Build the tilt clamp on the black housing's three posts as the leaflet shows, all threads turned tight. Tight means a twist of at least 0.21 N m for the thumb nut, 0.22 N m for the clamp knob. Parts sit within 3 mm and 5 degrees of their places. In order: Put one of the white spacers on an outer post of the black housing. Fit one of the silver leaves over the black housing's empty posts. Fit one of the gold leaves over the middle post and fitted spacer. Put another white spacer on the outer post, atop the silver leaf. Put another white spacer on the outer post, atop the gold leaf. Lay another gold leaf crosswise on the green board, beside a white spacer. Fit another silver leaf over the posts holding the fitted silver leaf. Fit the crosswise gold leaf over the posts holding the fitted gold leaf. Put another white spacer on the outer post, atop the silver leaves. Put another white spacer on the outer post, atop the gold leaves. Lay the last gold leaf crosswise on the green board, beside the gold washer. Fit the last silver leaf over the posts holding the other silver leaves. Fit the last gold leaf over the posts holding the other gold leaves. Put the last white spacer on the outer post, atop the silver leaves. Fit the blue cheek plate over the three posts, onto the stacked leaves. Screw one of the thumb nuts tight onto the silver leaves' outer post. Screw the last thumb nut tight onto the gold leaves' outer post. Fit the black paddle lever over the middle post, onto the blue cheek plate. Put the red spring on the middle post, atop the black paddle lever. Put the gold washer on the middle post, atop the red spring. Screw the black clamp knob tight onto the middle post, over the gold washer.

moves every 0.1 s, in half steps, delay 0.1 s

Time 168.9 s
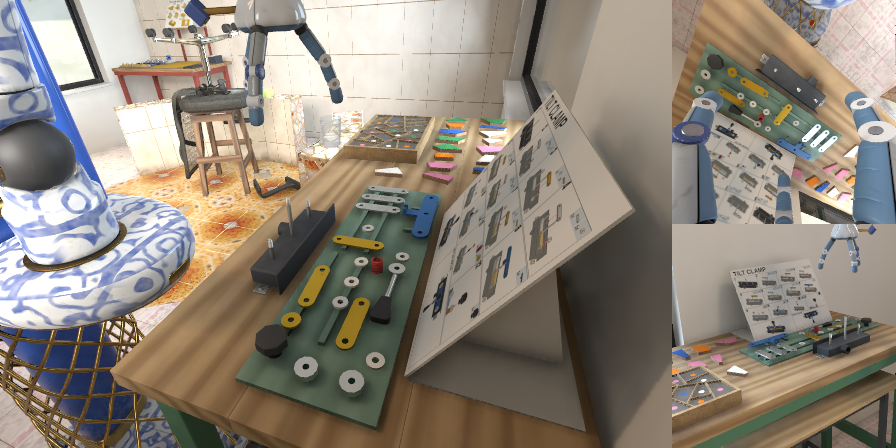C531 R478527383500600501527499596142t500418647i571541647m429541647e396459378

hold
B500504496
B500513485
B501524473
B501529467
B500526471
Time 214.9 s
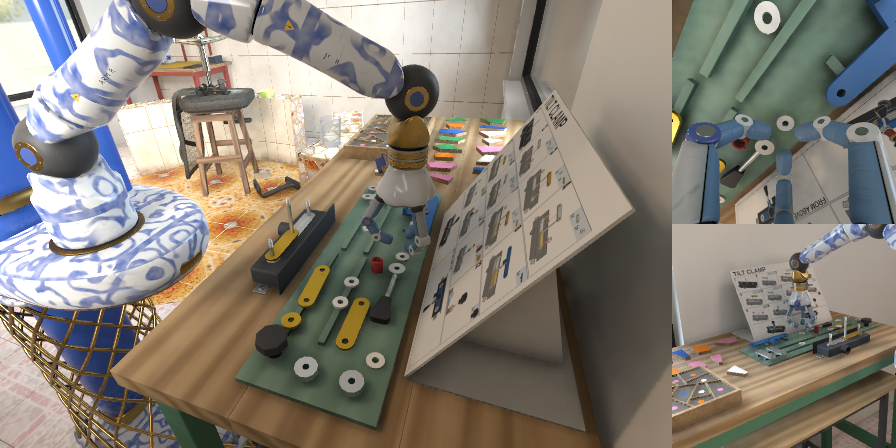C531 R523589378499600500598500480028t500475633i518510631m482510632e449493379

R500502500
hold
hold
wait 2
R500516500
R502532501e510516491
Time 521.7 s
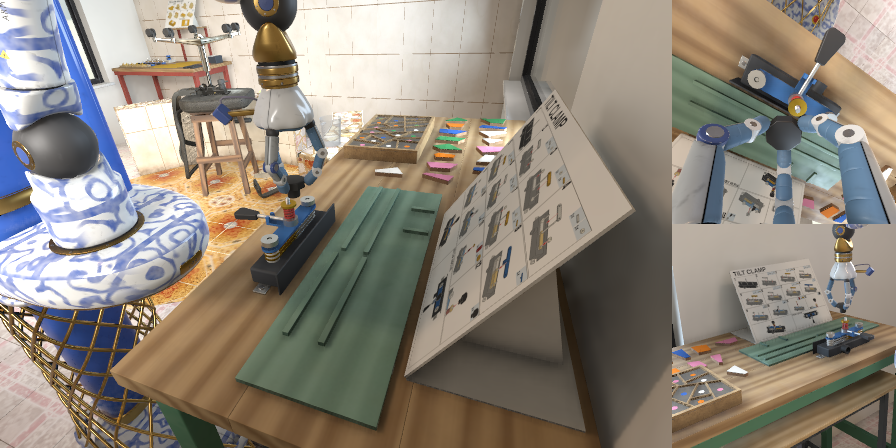C531 R477559390500600499530501595037t500473646i523513646m477514646e404460385

R500508511
R499506502
hold
R501500498
hold
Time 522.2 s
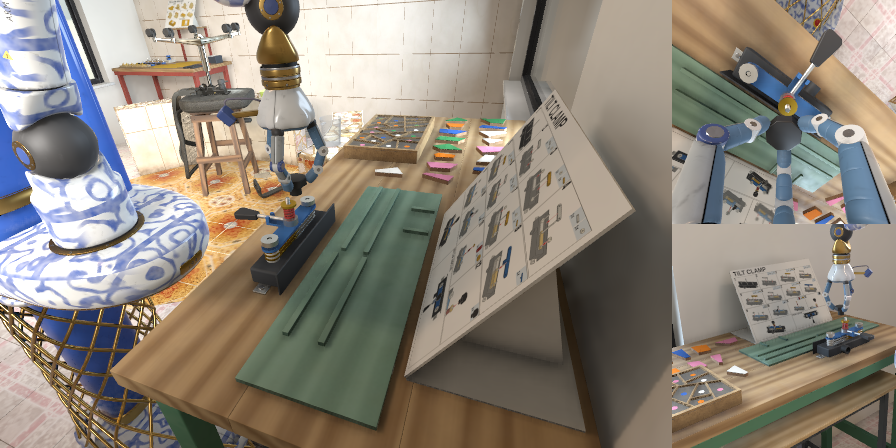C531 R477561391500600500527500596037t500473646i523513646m477514646e405460385

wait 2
R497500501
R493500502
R489500500
R487500500
R487498500
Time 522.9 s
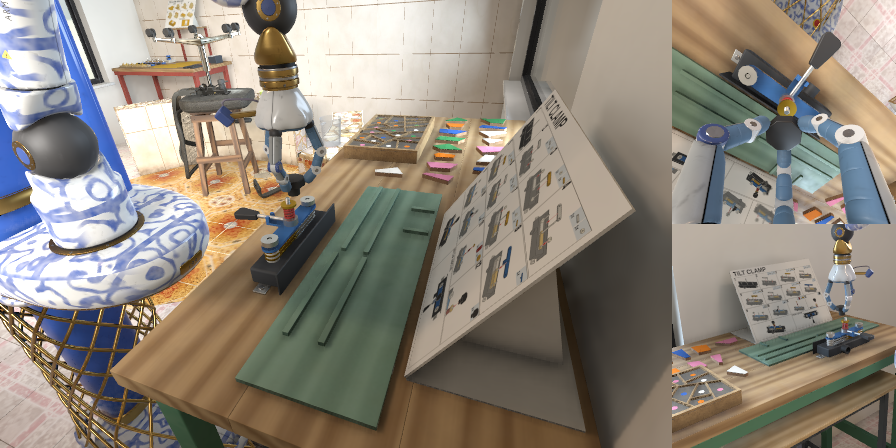C531 R476561391500600500528500596037t500473646i523513646m477514646e404460386

R489500500
R489502500
R491504501
R496504500500498500500
R500506500
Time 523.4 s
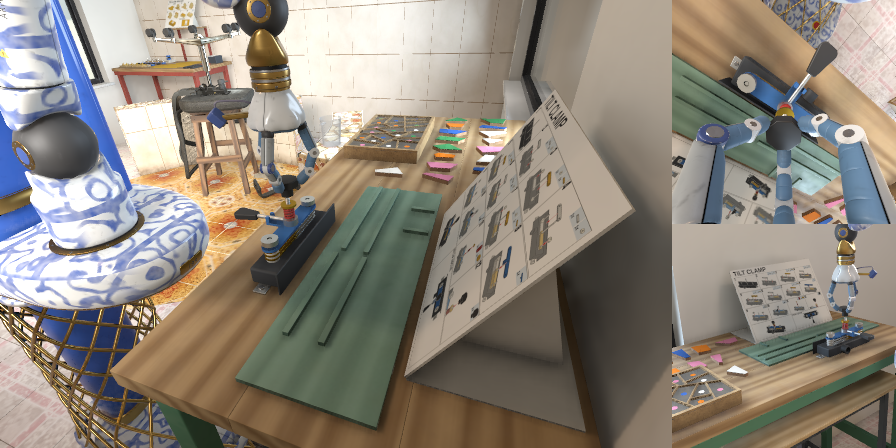C531 R473561391500600500528500596037t500473646i523513646m477514646e402459387

R500508500
R500508500
R500508500
R500508500
R500506500
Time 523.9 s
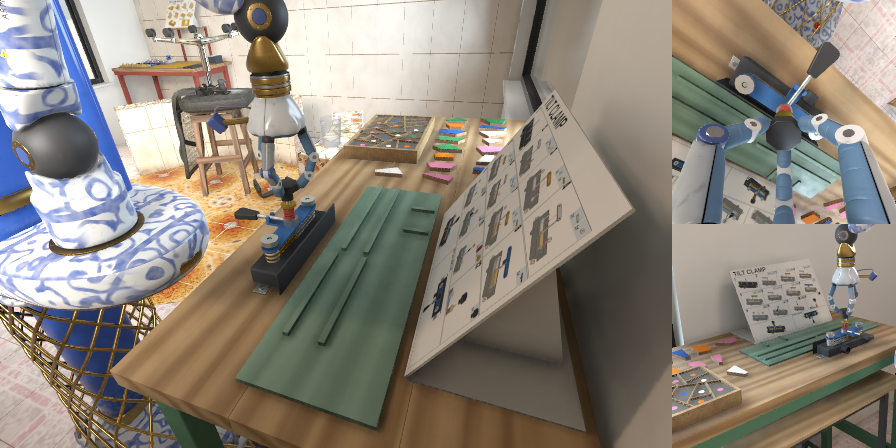C531 R473564391500600500527500596037t500473646i523513646m477514646e403460386

R500504500
R500504500
R500504500
R500500500
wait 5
R500500500500524500500
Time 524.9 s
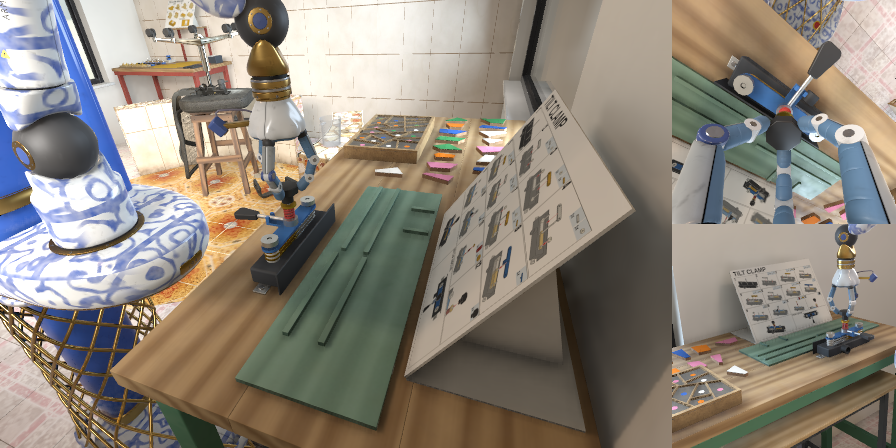C531 R473564391500600500527500596037t500473646i523513646m477513646e403460386

R500500500500552500500
R500500500500580500500
R500500500500602500500
R500500500500612500500
R500500500500614500500
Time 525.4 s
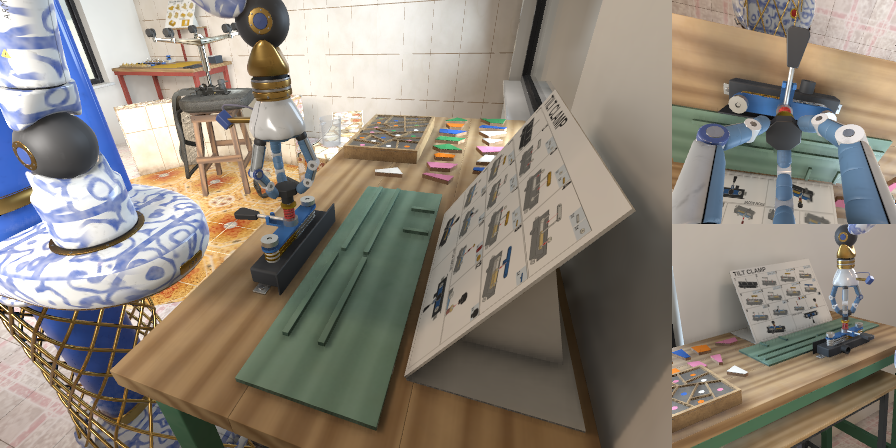C531 R473564391500600500574500568037t500473646i523513646m477514646e404460387

R500500500498616499500
R500500500498614499500
R500500500501614498500
R500500500501612498500
R500500500500616500500
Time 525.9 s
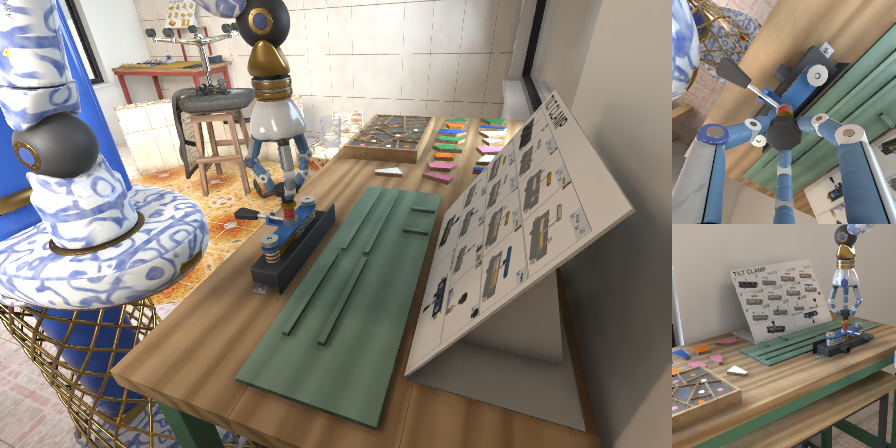C531 R473564391500600500595500468037t500473646i523513646m477514646e404460389

R502500501500614500500
R502500501498612499500
R500500500498614499500
R500500500500614500500
R500500500500614500500
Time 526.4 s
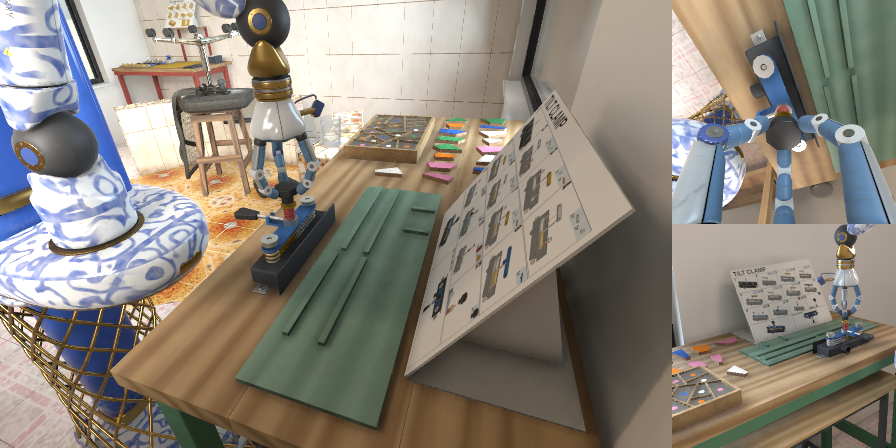C531 R473565391500600500517500402037t500473646i523513646m477514646e404460390

R500500500498614499500t500509497i487492494m512491495
R500500500498616499500
R501500498500612500500
R501500498500610500500t500507498i490494496m509494497
R500500500498590499500t500502499i497498499m503498499
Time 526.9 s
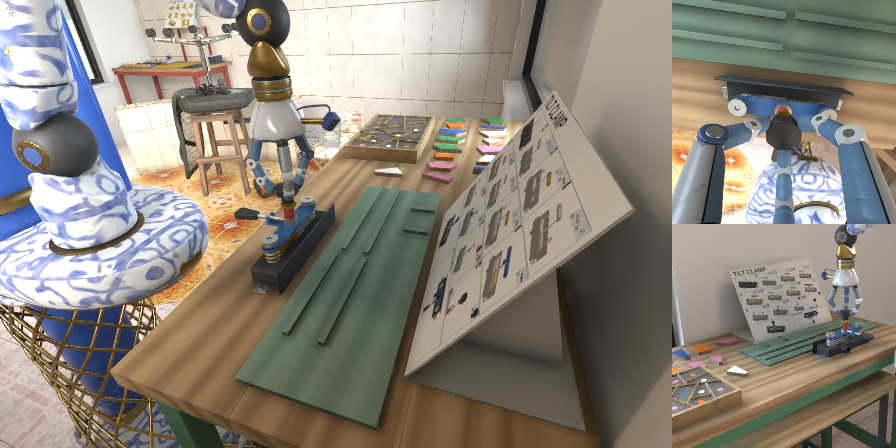C531 R473565391500600501416500446037t500473646i523513646m476513646e404460392

R500500500498562499500t500499500i501500500m500501500
R500500500500512500500t500499500i501501500m499501500
R500500500500462500500t500498500i501501500m498501500
R500500500500424500500t500498500i502501500m498501500
R499500502500398500500t500494500i505503500m496503500
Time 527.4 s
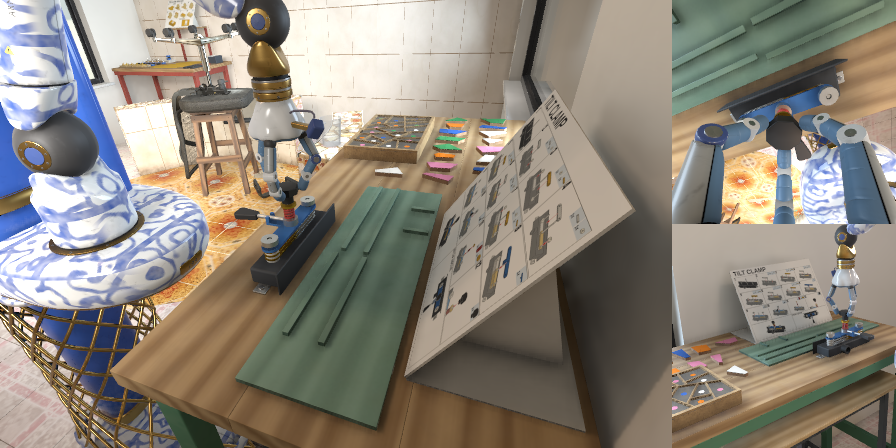C531 R473565391500600500409500459042t500471646i525514647m474515646e404460392

R500500500500390500500i505503500m496502500
R500500500500386500500
R500500500502386501500
R500498500502388501500
R500498500500386500500m499500500
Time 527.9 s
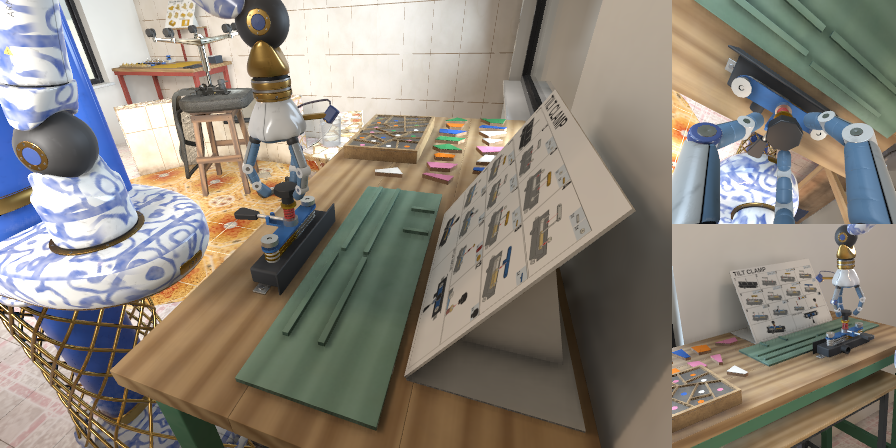C531 R473565391500600500489500401053t500465646i530517647m470517646e404460390

R500500500500386500500
R500500500499388502500
R500500500499388502500
R501500498502388501500
R500500500502386501500
